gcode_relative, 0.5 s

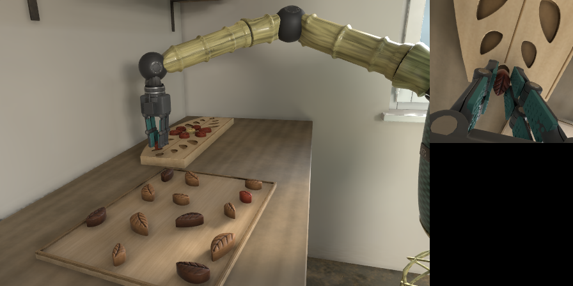R 904 -155 74, 0 0 -100, -100 5 0, 21. Base. Camera 465 766 362, 25 -92 -29, -97 -26 -2

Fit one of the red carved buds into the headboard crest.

G91 G1 X-2.0 Y0.5 Z-17.4 A0.0 B0.0 C-0.5 S11.4
